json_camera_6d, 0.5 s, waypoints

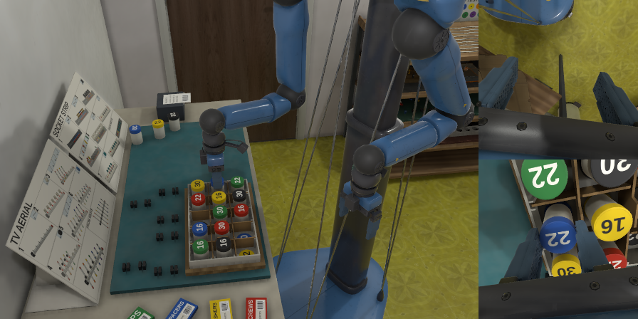R -70 64 1446, 3 78 62, 10 62 -78, 43. L 327 175 1253, 3 78 62, 54 51 -67, 94. Base. Camera 1042, -3 -78 -62
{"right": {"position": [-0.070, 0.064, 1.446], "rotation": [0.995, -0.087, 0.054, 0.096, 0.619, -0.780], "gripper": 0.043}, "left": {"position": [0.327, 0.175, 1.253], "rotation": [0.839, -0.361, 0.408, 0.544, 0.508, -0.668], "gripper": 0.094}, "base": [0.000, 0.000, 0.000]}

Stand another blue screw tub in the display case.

{"right": {"position": [-0.069, 0.071, 1.452], "rotation": [0.995, -0.088, 0.053, 0.096, 0.619, -0.780], "gripper": 0.058}, "left": {"position": [0.327, 0.175, 1.253], "rotation": [0.839, -0.361, 0.408, 0.544, 0.508, -0.668], "gripper": 0.094}, "base": [0.000, 0.000, 0.000]}
